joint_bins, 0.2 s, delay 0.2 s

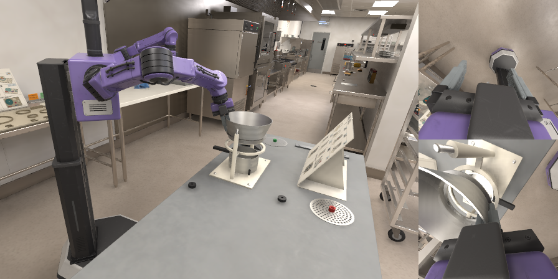R joints 127 53 47 102 69 77 -47, 570 -308 204, 30 -11 -95, -89 32 -32, 7. L joints 111 69 94 100 43 147 155, 465 359 358, 0 0 -100, 0 -100 0, 94. Torso joints 791. Base. Camera 101 -1220 567, 36 85 -38, 93 -36 6

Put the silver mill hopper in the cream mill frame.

122 129 127 129 123 120 135 1 128 128 128 128 128 128 128 255 128 128 128 128
